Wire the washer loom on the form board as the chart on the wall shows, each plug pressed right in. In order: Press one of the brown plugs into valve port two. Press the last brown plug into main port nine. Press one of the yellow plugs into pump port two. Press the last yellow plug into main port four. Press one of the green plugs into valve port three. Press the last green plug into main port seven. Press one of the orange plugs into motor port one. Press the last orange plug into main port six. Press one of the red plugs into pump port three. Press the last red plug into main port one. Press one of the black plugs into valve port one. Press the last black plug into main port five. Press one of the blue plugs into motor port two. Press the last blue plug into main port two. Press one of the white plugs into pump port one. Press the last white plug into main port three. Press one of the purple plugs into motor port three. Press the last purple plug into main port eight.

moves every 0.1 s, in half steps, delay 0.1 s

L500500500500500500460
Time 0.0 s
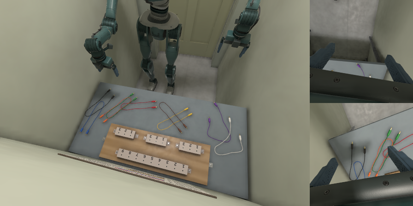C564 R416683388500600500594500465110e417655457 L593670404500600500594500465110e614583468

L488494498501500506460
L469484496504500514460
L444470491507500523460
L420460486511500535460
L401452483514500545460
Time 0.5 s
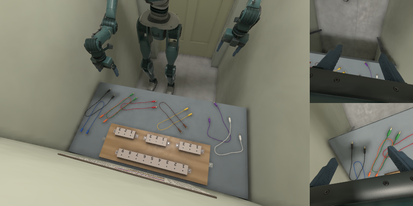C564 R416683388500600500594500465110e417655457 L585665403487599504593513466076e614585467

L391446482513500551460
L385444483511500551460
L383444481509498551500
L385444481504498546500
L387444481497496541500
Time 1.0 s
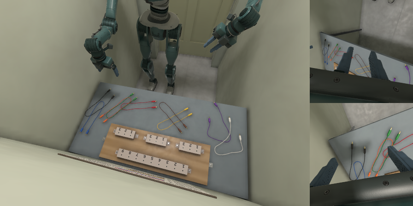C564 R416683388500600500594500465110e417655457 L555651398445582513577556469031e615595459

L387444481492494533500
L387444481488494528500
L389444482482492518500
L393446482477490511500
L393446482472488504500
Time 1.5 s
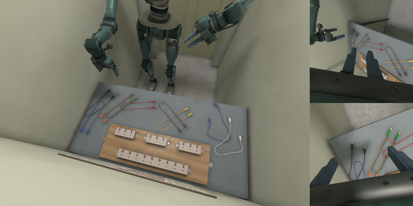C564 R416683387500600500594500465110e417655457 L525636393426567502563570466023e614603450

L393448482469486496500
L395450482466486490500
L395450482464482485500e419544388
L395448482461480479500
L397448481456478475500
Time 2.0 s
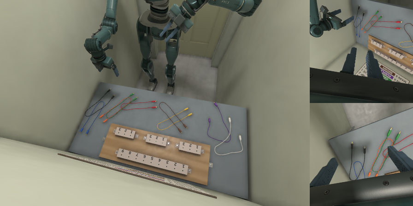C564 R416683387500600500594500465110e417655457 L497623388434569471573552456023e600616428

L399450481456478473500
L401450481456478473500
L407452484458478473500
L411454485460480475500
L426462488469484478500
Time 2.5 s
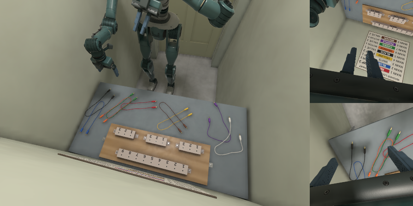C564 R416683387500600500594500465110e417655457 L471610383460564434590515459023e561609402

L446474491478488485500e419452497
L469486494487494492500e456474500
L488494498e482494500
Le496500501
L502502500500500500500
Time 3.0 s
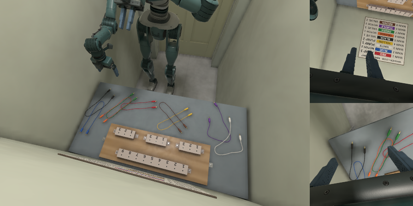C564 R416683388500600500594500465110e417655457 L461605381472557423594500465023e541599400

hold
B501501500
B505504501
B511509502
B516514504
B521519505
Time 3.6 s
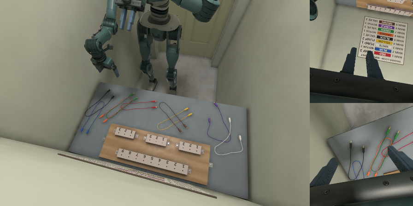C564 R417683385500600500594500465110e418655454 L462604379472557423594500465023e543599397

B526522505
B530526506
B533529507
B537532508
B540534508
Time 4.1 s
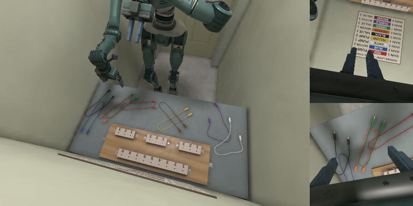C564 R426683365500600500594500467110e426655435 L471605361474557422595500468023e552599380

B542536509
B543538509
L500500500 B544538509
B544539509
B544538509
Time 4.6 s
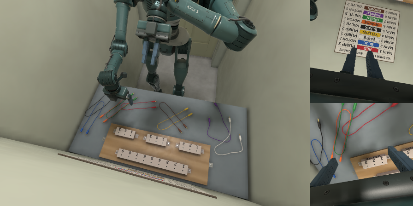C564 R442683335500600500595500470110e439655405 L487605332476557422596500471023e567599355

B543537509
B541536509
B538534508
B536531508
B532528507
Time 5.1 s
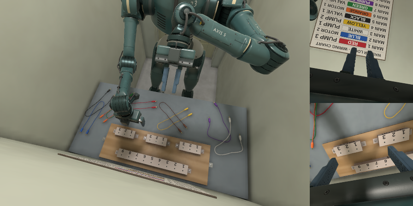C564 R458683306500600500596500473110e453655375 L504605304479557421597500474023e583599329

B529525506
B524521505
B519516504
B514512503
B509508502
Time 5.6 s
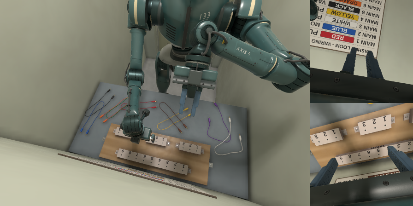C564 R470683287500600501597500476110e463655356 L515605286480557421597500476023e593599313

B504503501
hold
hold
hold
hold
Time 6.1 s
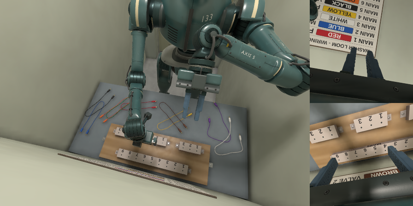C564 R471683284500600500597500476110e465655353 L517605283481557420597500476023e595599311

hold
R500508500e500508500 L500508500e500510500
R500524500e500524500 L500524500e500526500
R500542500e500540500 L500542500e500540500
R500550500e500546502 L500548500e500544500
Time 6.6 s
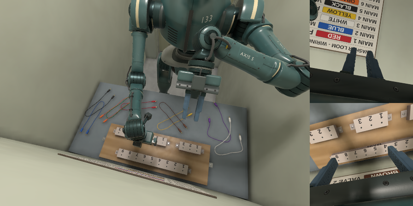C564 R471685284500600500597500476110e465657353 L517607283481557420597500476023e595602311

R500548500e500544502 L500548500e502544500
R500538500e500540500 L500540500e500540500
R500524500e500532498 L500524500e498530500
hold
hold
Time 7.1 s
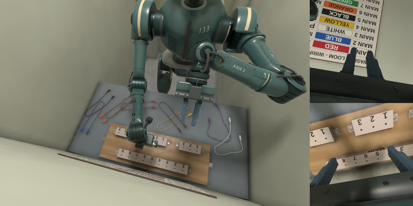C564 R471696284500600500597500476110e465668353 L517618283481557420597500476023e595613311

hold
hold
hold
E494504
E475516
E454529
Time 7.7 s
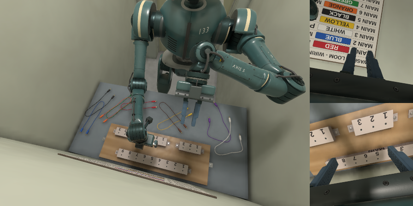C564 R471696284500600500597500476110e465669353 L517618283481557420597500476023e595613311

E446535
E458527
hold
hold
hold
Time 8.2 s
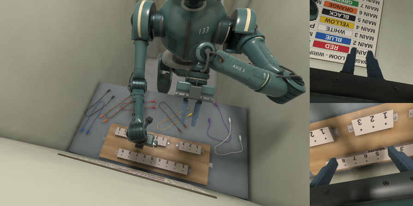C564 R471696284500600500597500476110e465669353 L517618283481557420597500476023e595613311

hold
hold
hold
R521502501493498496460
R544504502485494489460
R565506503476486485460
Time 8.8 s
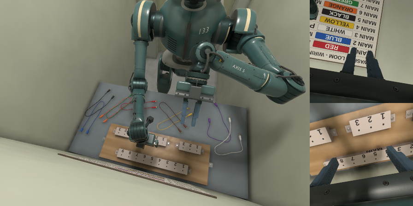C564 R474697284502600497597497477102e465670354 L517618283481557420597500476023e595613311

R577508502469478483460
R579508503465468484460
R573506503464462488460
R565506503465458492462
R556508503467456498500
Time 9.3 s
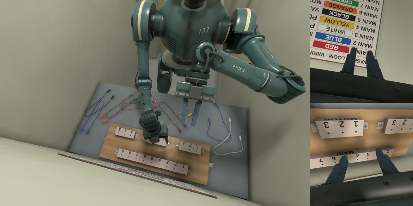C564 R494698285520594471598482507057e470681364 L517618283481557420597500476023e595613311

R549508504467456502500
R545506505468456506500
R539506507469456510500
R537506507470456512500
R533506510468458514500
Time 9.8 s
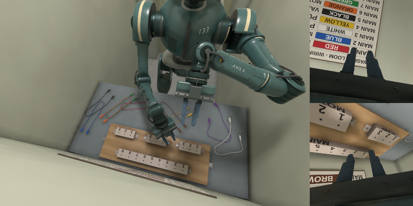C564 R506700286531584455586495551032e468687373 L517618283481557420597500476023e595613311

R532506511469458518500
R530506511470458520500
R528506512472458519500
R524504515470458522500
R522504515471460524500
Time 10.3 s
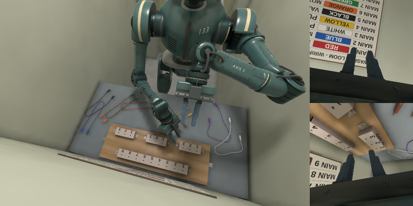C564 R514701289538575446558526577032e461689379 L517618283481557420597500476023e595613311

R520506516471462526500
R518506516471462526500
R517504518471460526500
R515504519472462528500
R513504519472462528500
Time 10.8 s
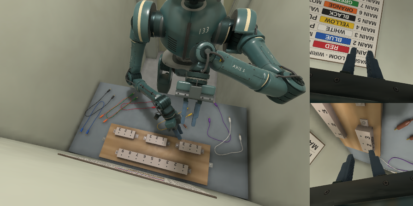C564 R520703294541569441518558580032e453689381 L517618283481557420597500476023e595613311

R513504519472462530500
R512504522472464530500
R512504522472464530500
R510504522473464531500
R509504520473464531500
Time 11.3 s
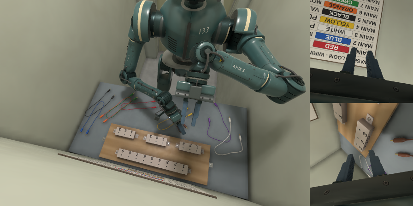C564 R523704300544565438474575560032e444686382 L517618283481557420597500476023e595613311

R509504520473464531500
R508506523473466533500
R510506522473466533500
R510506522473466533500
R509508520473466533500
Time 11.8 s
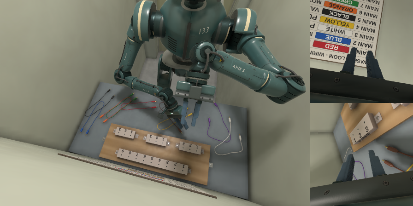C564 R526705305545562436436573526032e438681380 L517618283481557420597500476023e595613311

R510510522473466533500
R510512522473466533500
R509514520474466535500
R509516518474466535500e494490493
R509518518474468535500e495492495
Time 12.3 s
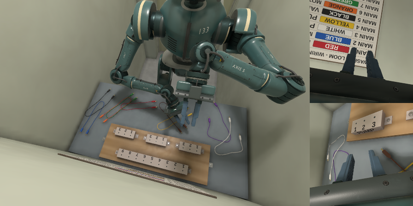C564 R528708311546560435414549485032e434677377 L517618283481557420597500476023e595613311

R507524519474468535500
R505526513474468535500
R504526509475470533500
R506524507479472530500
R503520503483478525500
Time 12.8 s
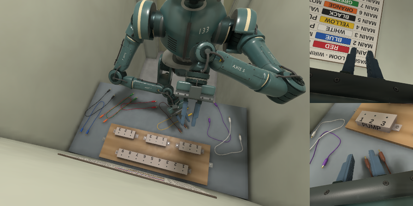C564 R530715315546559433413513452032e433674375 L517618283481557420597500476023e595613311

R502516501488484517500
hold
R500502500
R498500500500500500500
hold
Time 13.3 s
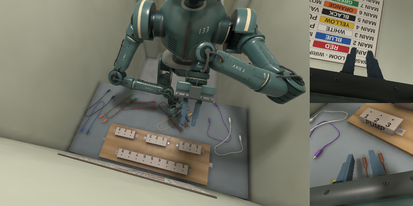C564 R530717315546559434418500443032e433672372 L517618283481557420597500476023e595613311

R500502500500500500487
R500510500
R500518498
R498528499
R498532499
